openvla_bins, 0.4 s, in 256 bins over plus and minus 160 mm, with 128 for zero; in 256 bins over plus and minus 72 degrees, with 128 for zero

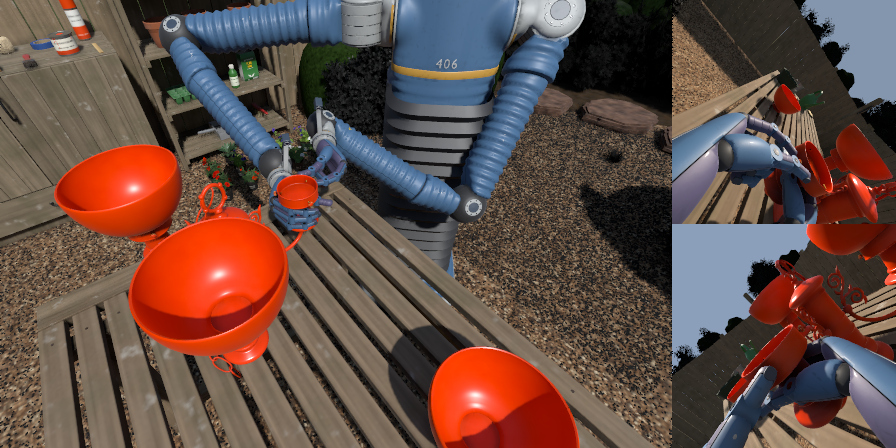R -43 -30 735, 83 38 -41, -56 58 -59, 23, tips 18 9 146, 22 51 141, 6 43 138, -10 54 136. L -59 -101 760, -50 60 -62, -84 -51 18, 8, tips 23 -22 145, 23 -61 143, 5 -31 67, -8 -29 61. Camera 651, -3 -71 -70

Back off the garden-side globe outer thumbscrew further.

128 128 128 128 128 128 17 128 128 128 128 128 128 128 128 128 128 128 128 131 128 127 109 159 99 18 128 128 128 128 128 128 128 128 128 128 128 128
